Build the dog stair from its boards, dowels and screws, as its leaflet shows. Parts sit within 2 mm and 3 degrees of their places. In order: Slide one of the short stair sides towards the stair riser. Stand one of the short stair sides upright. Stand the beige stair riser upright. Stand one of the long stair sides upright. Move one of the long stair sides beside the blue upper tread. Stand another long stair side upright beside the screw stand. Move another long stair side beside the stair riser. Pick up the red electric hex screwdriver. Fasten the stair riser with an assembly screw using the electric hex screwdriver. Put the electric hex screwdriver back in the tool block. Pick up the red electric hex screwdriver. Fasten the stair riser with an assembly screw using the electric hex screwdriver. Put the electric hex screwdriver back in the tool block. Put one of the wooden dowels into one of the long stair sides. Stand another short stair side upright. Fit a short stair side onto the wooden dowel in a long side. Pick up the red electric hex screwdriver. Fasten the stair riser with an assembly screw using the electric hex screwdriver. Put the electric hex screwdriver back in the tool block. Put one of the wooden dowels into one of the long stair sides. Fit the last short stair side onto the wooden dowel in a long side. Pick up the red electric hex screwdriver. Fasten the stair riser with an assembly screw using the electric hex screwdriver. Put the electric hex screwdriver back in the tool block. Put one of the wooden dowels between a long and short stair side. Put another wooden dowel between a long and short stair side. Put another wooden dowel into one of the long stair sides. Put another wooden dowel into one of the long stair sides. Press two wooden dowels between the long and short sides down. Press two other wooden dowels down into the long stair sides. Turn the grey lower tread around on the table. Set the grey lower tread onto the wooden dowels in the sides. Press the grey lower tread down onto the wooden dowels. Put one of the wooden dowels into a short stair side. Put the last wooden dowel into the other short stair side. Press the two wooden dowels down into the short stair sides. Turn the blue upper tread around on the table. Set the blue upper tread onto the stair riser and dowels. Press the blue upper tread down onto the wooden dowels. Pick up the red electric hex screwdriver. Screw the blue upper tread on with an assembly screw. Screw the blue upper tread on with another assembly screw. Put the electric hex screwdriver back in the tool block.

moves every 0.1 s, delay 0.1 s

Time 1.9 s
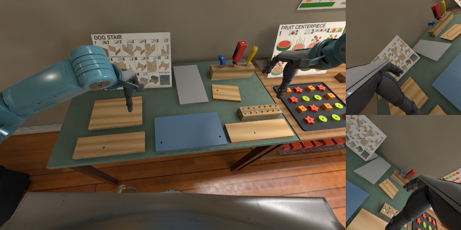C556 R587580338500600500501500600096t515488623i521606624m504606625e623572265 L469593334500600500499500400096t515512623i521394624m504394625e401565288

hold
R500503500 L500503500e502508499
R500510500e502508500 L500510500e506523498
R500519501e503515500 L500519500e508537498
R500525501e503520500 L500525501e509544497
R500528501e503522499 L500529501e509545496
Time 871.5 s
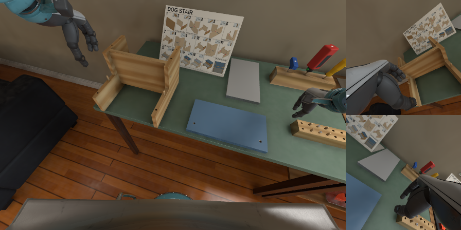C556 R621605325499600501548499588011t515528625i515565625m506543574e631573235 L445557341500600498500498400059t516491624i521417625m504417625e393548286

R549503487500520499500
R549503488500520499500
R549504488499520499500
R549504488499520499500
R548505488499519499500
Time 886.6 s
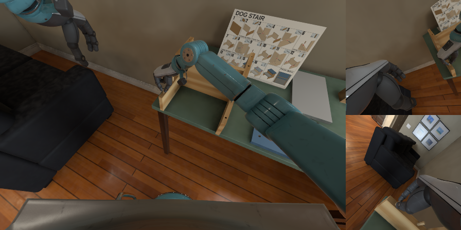C556 R494610359496600500410496543000t515538624i517555625m506545563e566572298 L445557341500600498500498400059t516491624i521417625m504417625e393548286

hold
Rt501513496
Rt501506498i501494498
Rt500499500i500501500
hold
Rt500499500i500501500
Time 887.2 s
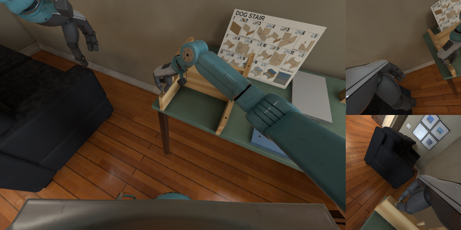C556 R494610359496600500410496543000t515536625i517556626m506545563e566572298 L445557341500600498500498400059t516491624i521417625m504417625e393548286

Rt500498500i500502500
Rt500497500i499503500
Rt500492500i499509500m500499504
Rt500494500
Ri499505500m500498505
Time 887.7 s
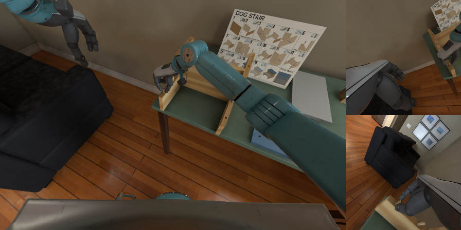C556 R494610359496600500410497543007t515531625i516562626m506544565e566572298 L445557341500600498500498400059t516491624i521417625m504417625e393548286

Rm500500506
Rm500500505
Rm500501504
hold
Rm500500502
hold
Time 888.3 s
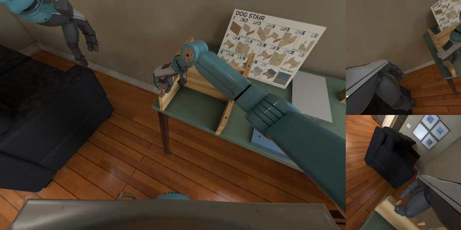C556 R494610359496600500410496543011t515528625i515565626m507543574e566572298 L445557341500600498500498400059t516491624i521417625m504417625e393548286

hold
R500493500
R501486500
R501477500
R500473500
R500473500
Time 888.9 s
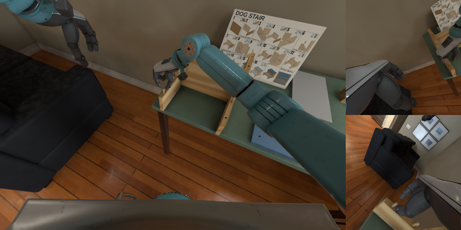C556 R494603359496600500410496544011t515528625i515565626m507543574e566570299 L445557341500600498500498400059t516491624i521417625m504417625e393548286

R500479500
R500488500
R500495500
hold
hold
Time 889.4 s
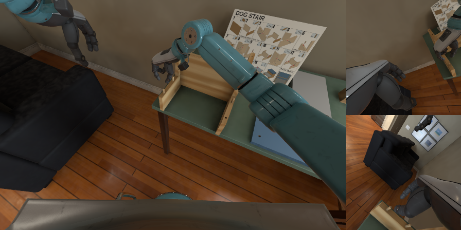C556 R494596359496600500410496543011t515528625i515565626m507543574e567566301 L445557341500600498500498400059t516491624i521417625m504417625e393548286

hold
B499497497
B496487487
B491473473
B486459460
B482450451
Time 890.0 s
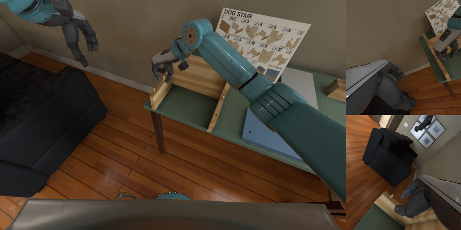C556 R495596359497600500410497544011t515528625i515565626m507543574e564566302 L445558341500600498500498400059t516491624i521417625m504417625e390548284

B480446446
B480447446
B481451450
B485459458
B489470469
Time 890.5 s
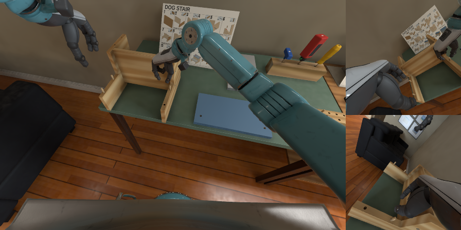C556 R494596359496600500410496543011t515528625i515565626m507543574e566566301 L445557341499600498500498400059t516491624i521417625m504417625e392548286

B494484483
hold
hold
hold
hold
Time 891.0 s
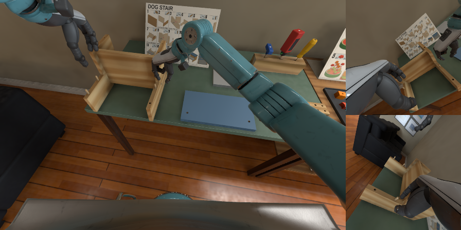C556 R495596359496600500410496543011t515528625i515565626m507543574e567566300 L445557341500600498500498400059t516491624i521417625m504417625e393548286

hold
hold
hold
hold
hold
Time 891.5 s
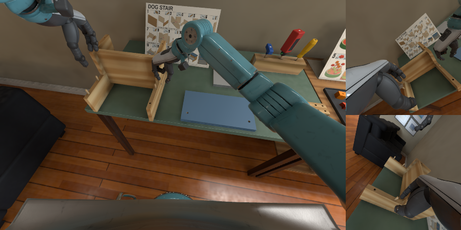C556 R494596359496600500410496543011t515528625i515565626m507543574e567566301 L445557341500600498500498400059t516491624i521417625m504417625e393548286

R514501500500505500500
R528502499500510500500
R541503498500515500500
R547503499499517500500
R550504499499518500500
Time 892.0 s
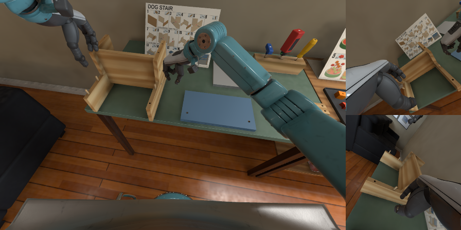C556 R507597359496600501418496557011t515528625i515565626m507543574e576569298 L445557341500600498500498400059t516491624i521417625m504417625e392548286

R551504499499518500500
R552504498499519499500
R552504498499519499500
R552504499500519500500
R552504499500519500500
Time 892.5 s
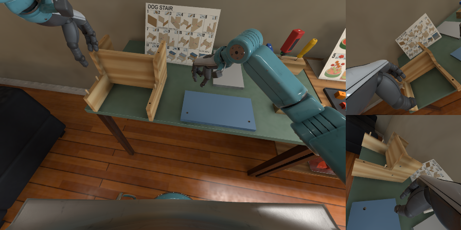C556 R537599358497600501445497583011t515528625i515565626m507543574e598575287 L445557341500600498500498400059t516491624i521417625m504417625e393548286

R552504499499519499500
R552504498499518499500
R552504499499518500500
R552504499500519500500
R552504499500519499500
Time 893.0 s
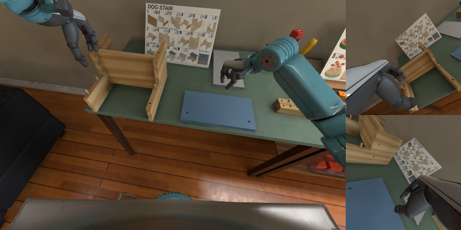C556 R561601358497600501472498596011t515528625i515565626m507543574e609575279 L445557341500600498500498400059t516491624i521417625m504417625e393548286

R551504499499519499500
R551503499499519500500e519492484
R552503499500519500500
R552504498500519499500
R552504498499519499500
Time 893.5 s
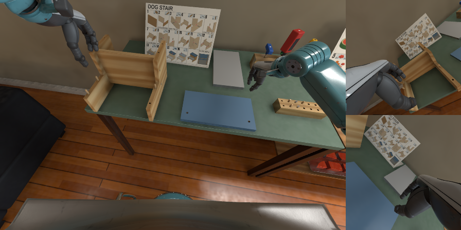C556 R591603357498600502510499600011t515528625i515565626m507543574e621572268 L445557341500600499500499400059t516491624i521417625m504417625e393548286

R552504499499518499500
R552504499500518499500
R552504498500519500500
R552504498499519500500
R552503499499519499500
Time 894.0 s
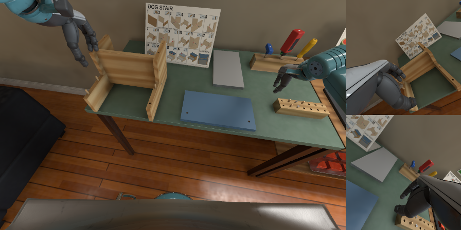C556 R616605357498600501539500592011t515528625i515565626m507543574e624570264 L445557341500600498500498400059t516491624i521417625m504417625e393548286

R551504499500519499500
R552503499500519499500
R552503499500519499500
R551504499500519499500
R549506499500518499500
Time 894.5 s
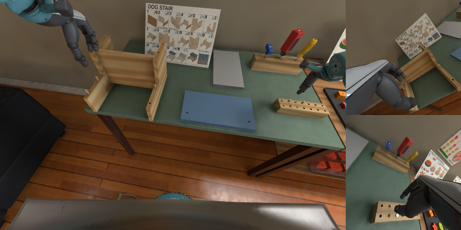C556 R643606356499600500568500573011t515528625i515565626m507543574e625568265 L445557341500600499500499400059t516491624i521417625m504417625e393548286

R541513499500515499500
R531519500500511499500
R517523500500506499500
R505523500
R500515500
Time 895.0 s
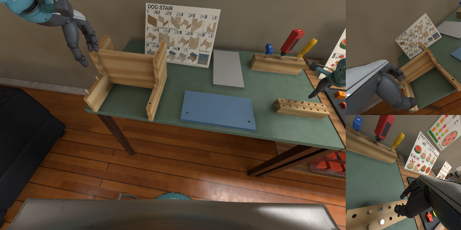C556 R659615356500600500581500558011t515528625i515565626m507543574e622567270 L445557341499600498500498400059t516491624i521417625m504417625e393548286

hold
R500500500500500500500
R499500500
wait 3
R499500501
hold
hold
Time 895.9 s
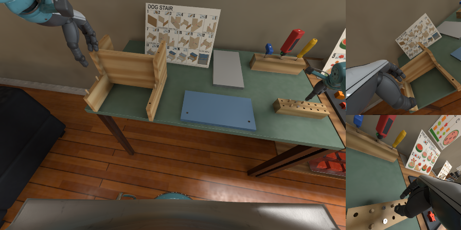C556 R659617356500600500581500558011t515528625i515565626m507543574e621569270 L445557341500600498500498400059t516491624i521417625m504417625e393548286

hold
R500506499
R500512499
R500516500
R501515500
R500514500
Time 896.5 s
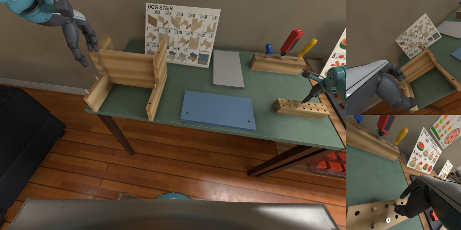C556 R659622356500600500581500558011t515528625i515565626m507543574e620570270 L445557341500600498500498400059t516491624i521417625m504417625e393548286

R500512499
R500508500
hold
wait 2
Rt500506500i500494500
hold
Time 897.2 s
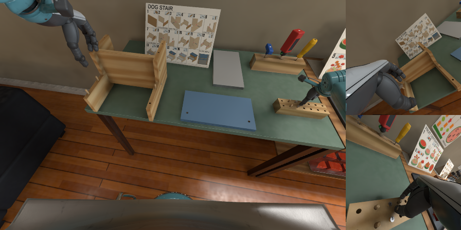C556 R659626356500600500581500558011t515528625i515565626m507543574e619571271 L445557341500600498500498400059t516491624i521417625m504417625e393548286

Rt500506500i500493500
Rt500506500i501493500
Rt500505500i501493500
Rt500506499i501492499
Rt500503499i501495498
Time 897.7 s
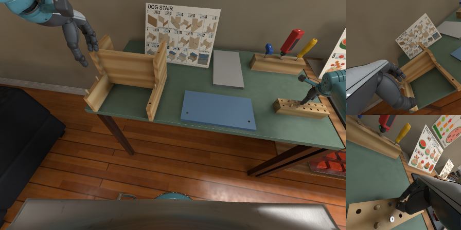C556 R659626356500600500581500558000t515536625i516557627m507543574e619571271 L445557341500600498500498400059t516491624i521417625m504417625e393548286

Rt501508497i502491496m500500499
Rt501513495i502487495m500500497
Rt502515495i502486495
Rt502514495m500500497
Rm500500497
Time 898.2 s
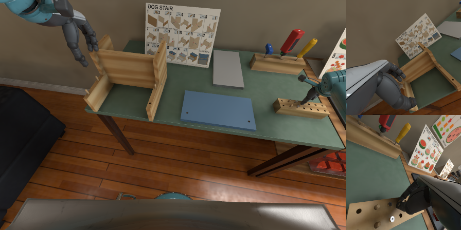C556 R659626356500600500581500558000t515538624i516555626m507543571e619571271 L445557341500600498500498400059t516491624i521417625m504417625e393548286

Rm500500497
hold
Rm500500497
R500499500
R500492500e504495499
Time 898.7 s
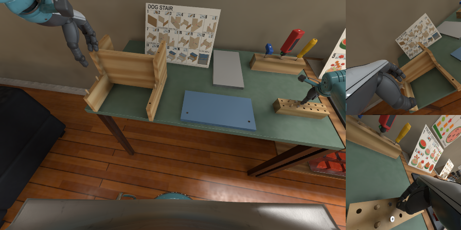C556 R659626356500600500581500558000t515538624i516555626m507544568e619571271 L445557341500600498500498400059t516491624i521417625m504417625e393548286

R500483500m500500497e507492498
R500471500
R500462501
R500453500t502513496m500501499
R500447500
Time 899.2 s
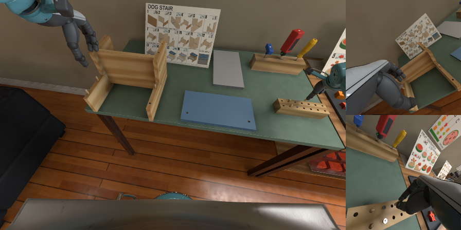C556 R659615356500600500581500558000t515538624i516555626m507544564e622568270 L445557341500600498500498400059t516491624i521417625m504417625e393548286

R500443500
R500443500
R500444500
R500445500
R500450500
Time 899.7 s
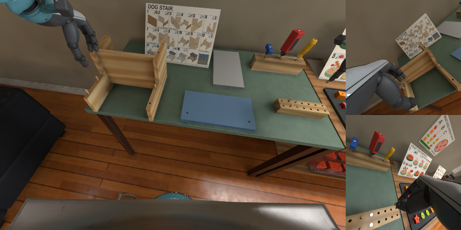C556 R659587356500600500581500558000t515538624i516555626m507545563e625558272 L445557341499600498500498400059t516491624i521417625m504417625e393548286

R500456500
R500464500
R500472500
R500485500
R500495500
